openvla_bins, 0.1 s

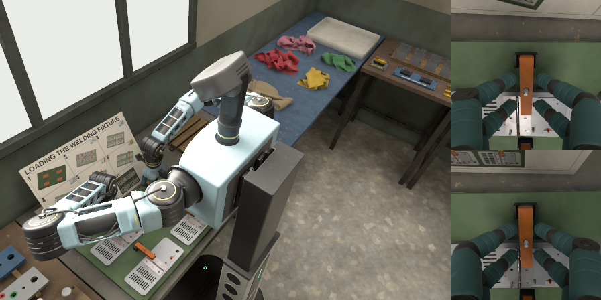R -282 143 1398, -10 70 70, 58 -53 62, 19, tips 19 -18 131, 19 18 131, -19 18 131, -19 -18 131. L -411 262 1255, -11 71 70, 57 -53 63, 21, tips 19 19 131, 19 -19 131, -19 -19 131, -19 19 131. Base. Camera 1139, 10 -70 -70

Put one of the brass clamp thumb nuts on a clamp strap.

132 119 122 128 128 128 44 128 128 128 128 128 128 128 128 128 128 128 128 134 112 128 129 125 125 56 128 128 128 128 128 128 128 128 128 128 128 128 128 128 128
